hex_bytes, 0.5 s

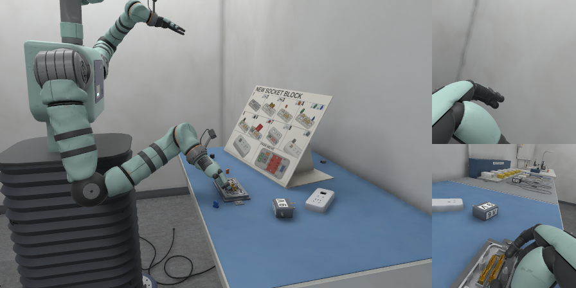R 35 353 784, 60 79 12, 23 -2 -97, 22, tips 13 16 91, 14 62 91, 6 38 53. L -160 -125 1422, 90 42 -14, -12 -7 -99, 81, tips 13 10 103, 18 -89 104, 3 -89 105. Base. Camera 373, 0 28 96, 100 1 0

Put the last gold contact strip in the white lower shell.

7EC8018257FC80F7FDEB78008008008008008008008008007FD7FB803800800800000800800800800800800800800800800800800
